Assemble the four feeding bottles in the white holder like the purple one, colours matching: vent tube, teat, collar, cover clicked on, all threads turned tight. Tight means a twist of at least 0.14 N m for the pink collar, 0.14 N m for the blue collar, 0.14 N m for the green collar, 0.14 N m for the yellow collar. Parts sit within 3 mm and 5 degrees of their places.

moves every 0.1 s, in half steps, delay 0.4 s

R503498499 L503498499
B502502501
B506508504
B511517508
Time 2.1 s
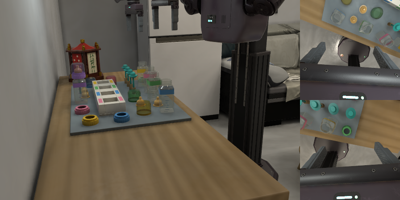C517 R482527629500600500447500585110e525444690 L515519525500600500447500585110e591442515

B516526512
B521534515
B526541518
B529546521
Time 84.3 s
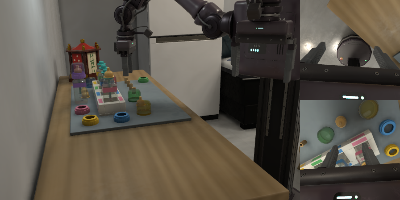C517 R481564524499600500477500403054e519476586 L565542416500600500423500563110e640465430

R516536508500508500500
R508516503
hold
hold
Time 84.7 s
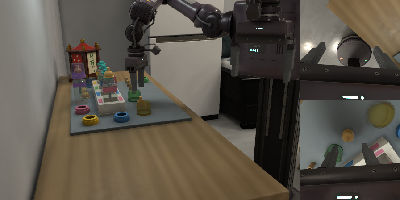C517 R488579528499600500459500409054e517484592 L565542416500600500423500563110e640465430

hold
R503512502
R503530502
R503542502
R502542501499502502500
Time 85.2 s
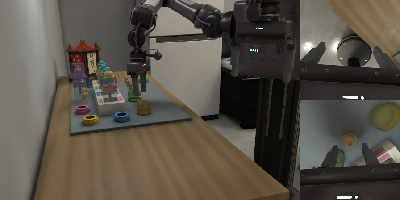C517 R489581528500600500459500409054e516485592 L565542416500600500423500563110e640465430

R503532499
R503518502
R503508502
hold
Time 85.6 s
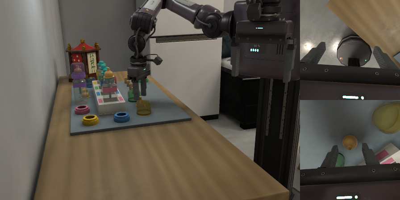C517 R489590528500600500458500409054e514489592 L565542416500600500423500563110e640465430

hold
hold
R502496501500500500474
hold
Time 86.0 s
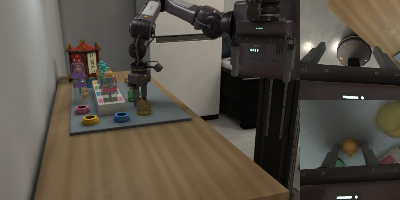C517 R489593528500600500458500409054e513491591 L565542416500600500423500563110e640465430

hold
hold
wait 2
R504498501500500500494
hold
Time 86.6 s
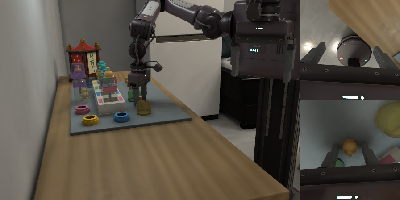C517 R489593528500600500458500409040e513491591 L565542416500600500423500563110e640465430

R502488501
R502468501
R499446502
R494430506
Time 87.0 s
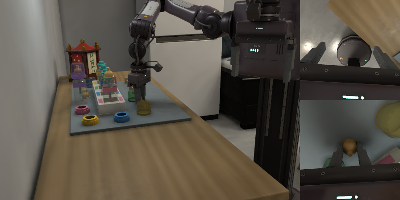C517 R489593528500600500458500409031e513491591 L565542416500600500423500563110e640465430

R480422508
R463416512e527444485
R454414515e532430471
R448414516
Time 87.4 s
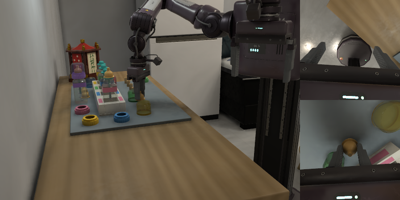C517 R488582529500600500458500409031e516486593 L565542416500600500423500563110e640465430

R444422515
R443432520
R443448520
R444466518
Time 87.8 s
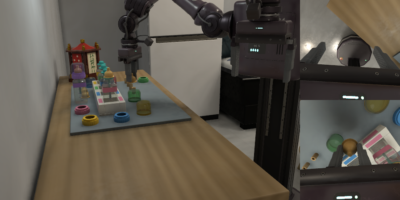C517 R476561532500600500458500409031e523474589 L565542416500600500423500563110e640465430

R447482515
R449494514
R459502514
R473508511
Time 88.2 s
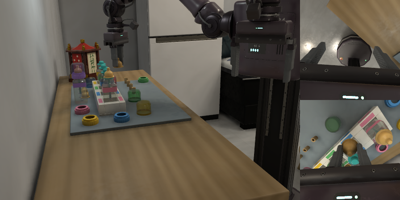C517 R463552536500600500458500409031e523469583 L565542416500600500423500563110e640465430

R489506505
R499502502
hold
hold
